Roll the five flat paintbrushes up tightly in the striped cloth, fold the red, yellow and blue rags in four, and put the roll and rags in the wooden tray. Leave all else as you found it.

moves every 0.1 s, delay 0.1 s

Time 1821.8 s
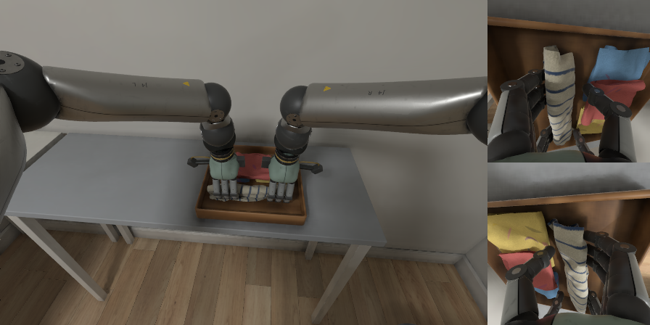C541 R526629372496598521494521402044t500469645i523529646m500530647r477530647e583532311 L492629375507598521506479598044t500532645i523470646m500470647r477470647e429533321

R500496501503500499500 L501496501503500500500
R500496501503500499500 L500496501503500500500
R500496501503500500500 L500496501503500500500
R501496501503500500500 L500496501503500499500
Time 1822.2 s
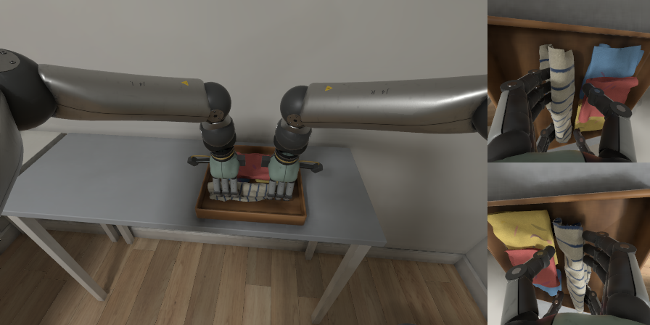C541 R526628373497597526494525403044t500469645i523529646m500530647r477530647e583531311 L492627376507597525506474596044t500532645i523470646m500470647r477470647e428532321

R501496501502500500500 L501496501503500499500
R500497502502500500500 L500497502502500500500
R500497503502500500500 L500497502502500500500
R501497502502500500500 L500497502
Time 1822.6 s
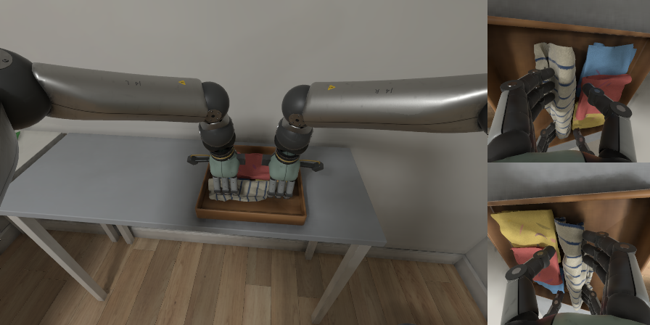C541 R526627374496596529494529404044t500469645i523529646m500530647r477530647e584531310 L492626377508595529506471595044t500532645i523470646m500470647r477470647e427531320

R500496501 L500497501501500500500
R500497501501500500500 L500497501501500500500
L500498500501500500500
L500498500501500500500
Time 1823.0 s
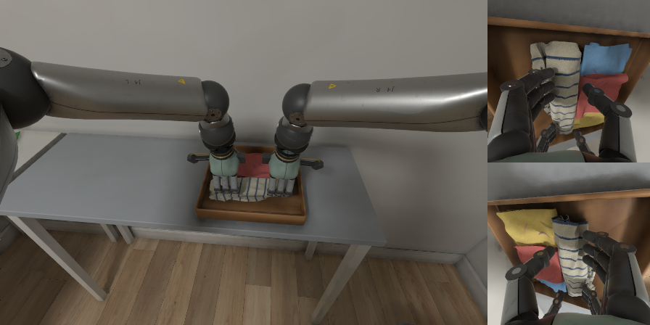C541 R526626375496595531494531405044t500469645i523529646m500530647r477530647e584530310 L492625378508595530506469595044t500532645i523470646m500470647r477470647e427531320

R500499499
L500499499
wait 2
R500498499t500497500i500504500m500503500r500503500 L500498499t500503500i500497501m500497500r500497500
R500496499t500493500i500507500m500507500r500507500 L500496499499500500500t500507500i500494501m500493500r500493500
R500493498499500500500t500490500i500510500m500510500r500510500 L500493498t500510500i500491500m500490500r500490500
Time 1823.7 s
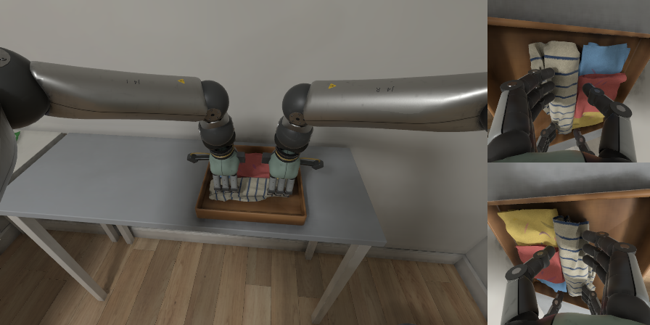C541 R526625376496595531494531405045t500468645i523530646m500530647r477531647e584530310 L492625378508595531506468595045t500532645i523469646m500469647r477469647e427531320

R500491497t500488500i500511500m500511500r500511500 L500491498498500501500t500512500i500489500m500489500r500489500
R501489497498500500500t500488500i500512500m500512500r500511500 L499490497497500501500t500512500i500488500m500489500r500489500
R502488496497501500500t500490500i500509500r500509500 L499488497496500500500t500510500i500491500m500491500r500491500
R502488495496501500500 L498488496496499500500
